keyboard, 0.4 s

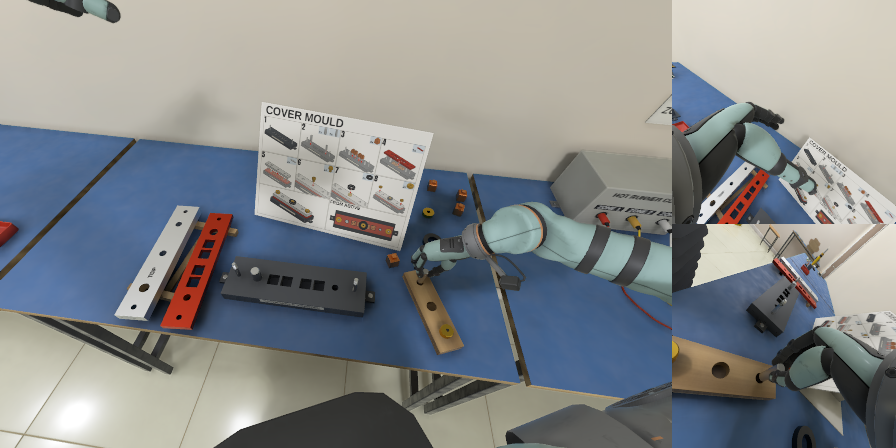R 204 516 295, -6 100 1, -97 -7 23, 6, tips 13 29 105, 20 48 106, 5 47 105. L -207 70 289, 61 52 60, 73 -7 -68, 81, tips 13 10 103, 18 -89 104, 3 -89 105. Base. Head -16 45. Camera 580, 2 77 63, 100 -3 0

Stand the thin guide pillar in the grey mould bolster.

R> a1 r21 x6 thumb 0 3 -1 index 0 -1 -1
